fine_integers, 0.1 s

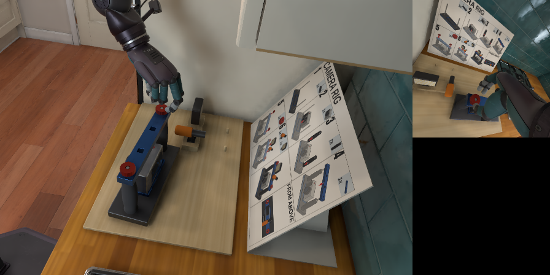R 502 291 182, 0 0 -100, 98 -21 0, 31, tips 16 25 124, 24 71 125, 6 71 125, -10 40 66, -21 39 59. Camera 753 -267 643, -18 72 -68, 94 33 10
50166,29070,18211,24472,19684,41,3119,1562,2470,12365,2364,7114,12498,623,7064,12494,-997,4017,6604,-2111,3916,5937

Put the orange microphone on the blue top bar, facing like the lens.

51663,30580,20221,22620,21590,86,3298,1469,2204,12459,2357,7133,12590,622,7152,12585,-997,4014,6691,-2111,3916,6037
